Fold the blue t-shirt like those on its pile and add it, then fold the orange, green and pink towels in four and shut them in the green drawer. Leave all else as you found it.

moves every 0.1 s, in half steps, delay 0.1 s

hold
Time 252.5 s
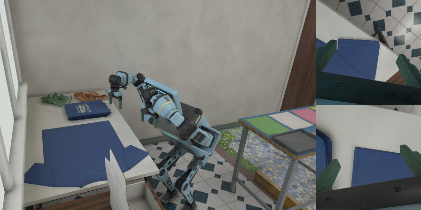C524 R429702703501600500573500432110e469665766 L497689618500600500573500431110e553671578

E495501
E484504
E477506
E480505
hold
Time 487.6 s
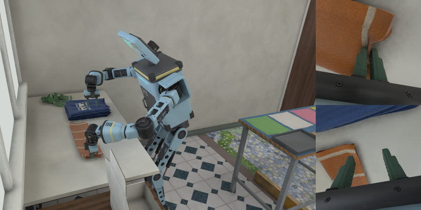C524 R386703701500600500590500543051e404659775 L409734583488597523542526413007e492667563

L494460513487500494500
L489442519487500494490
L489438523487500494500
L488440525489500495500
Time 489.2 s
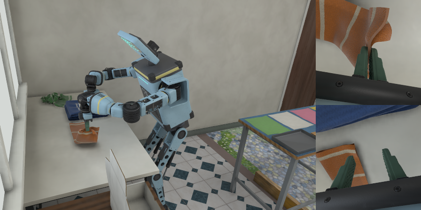C524 R386703701500600500590500543051e404659775 L400696601500600499544499410005e472648572

hold
hold
B500497500
B500493500
B500488500
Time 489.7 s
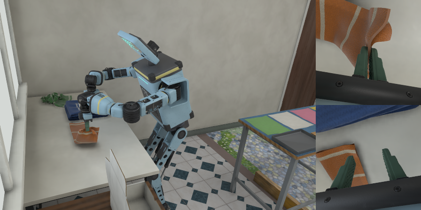C524 R385703701500600500590500543051e404659776 L400697601500600500544500410005e472648572

B500483500
B500478500
B500474500
B499471499
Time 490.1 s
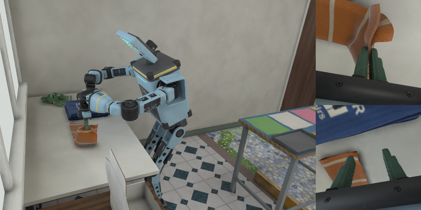C524 R382703708500600500590500543051e401659782 L397697608500600500544500410005e469648578

B499468499
B500466500
L500500500 B500464500
B500463500
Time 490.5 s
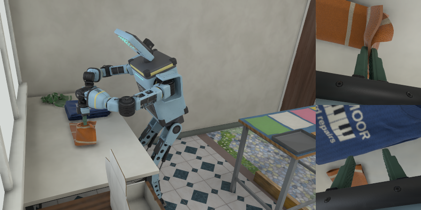C524 R376703721500600500590500543051e396659794 L391697621500600500544500410005e463648591

B500462500
B500463500
B499464499
B499466499
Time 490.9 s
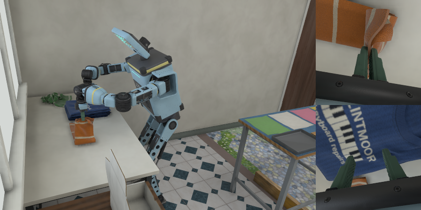C524 R369703736500600500590500543051e389659809 L384697636500600500544500410005e456648605

B500468500
B500472500
B500475500
B500479500
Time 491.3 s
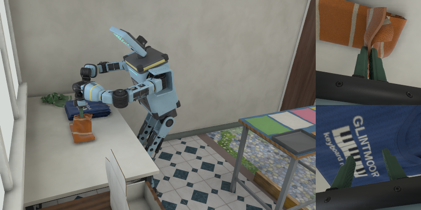C524 R364703748500600500591500542051e383659821 L378697648500600499544499410005e451648618

B500483500
B500489500
B500494500
hold
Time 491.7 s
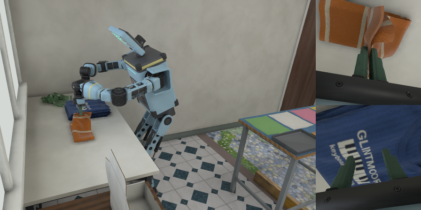C524 R361703754500600500591500542051e380659828 L375697654500600499544499410005e447648625

hold
hold
hold
hold
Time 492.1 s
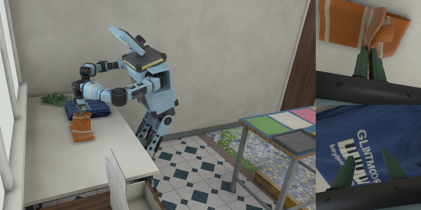C524 R361703754500600500591500542051e380659829 L375697654500600500544500410005e447648625

hold
hold
L497506507496500498500
L490512515495500497500
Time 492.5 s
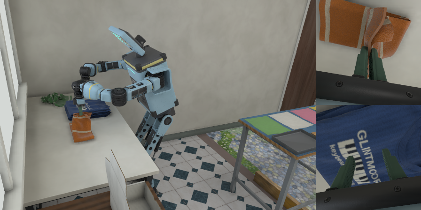C524 R361703754500600500591500542051e380659829 L375697654500600499544499410005e447648625

L485520526491500496500
L480524533489500495500
L479528534487500494500
L479530534486500493500
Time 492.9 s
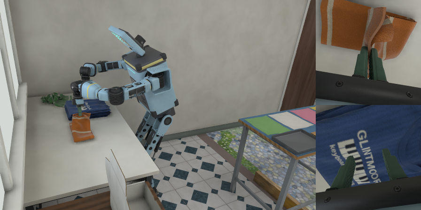C524 R361703754500600500591500542051e380659829 L372701660504600493544492411005e442649631

L482532533486500493500
L483532532486500493500
L484534530486500493500
L484536528487502494500
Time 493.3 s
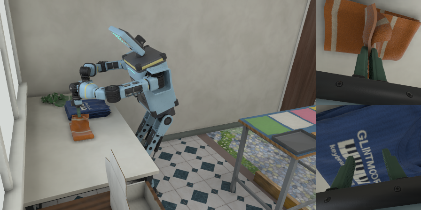C524 R361703754500600500591500542051e380659829 L368708667509598483544481412005e435650643

L484538528487502494500
L485540526487500494500
L487542527486500493500
L489542523486500493500
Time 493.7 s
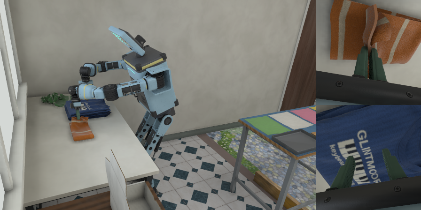C524 R361703754500600500591500542051e380659829 L365716673513596474542470414005e429653657

L491532518489500495500
L495522511490500498500
L497512505
L499506502
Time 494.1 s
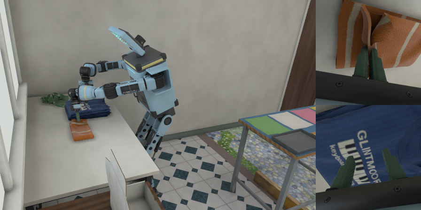C524 R361703754500600500591500542051e380659829 L363723676516593466541462417005e427656672

hold
hold
L497502505504500500500
L497504512510500502500
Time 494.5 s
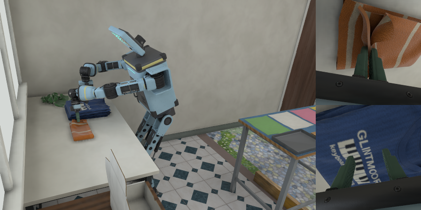C524 R361703754500600500591500542051e380659829 L363723676516593466541463417005e427657674

L496508518514500507500
L492512523518500509500
L490514526520500509500
L492514525520500509500
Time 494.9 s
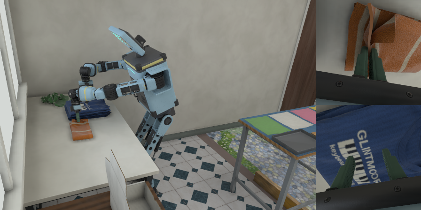C524 R361703754500600500591500542051e380659829 L361725680512597477543474413005e427658670

L494512522516500508500
L495508515513500506500
L496504509507500503500
hold
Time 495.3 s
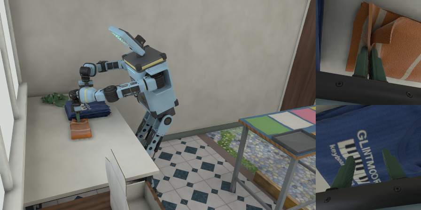C524 R361703754500600500591500542051e380659829 L360727684507599487544486411005e429660667

hold
hold
hold
L500496500e499492493
L502482496502502501500e500486480
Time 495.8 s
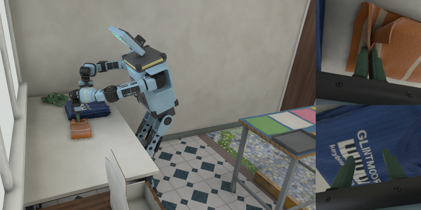C524 R361703754500600500591500542051e380659829 L360727685507599488544486411005e429660667

L503466493504502502500
L505446485505502503500
L509432480505504503500
L510424474505504503500
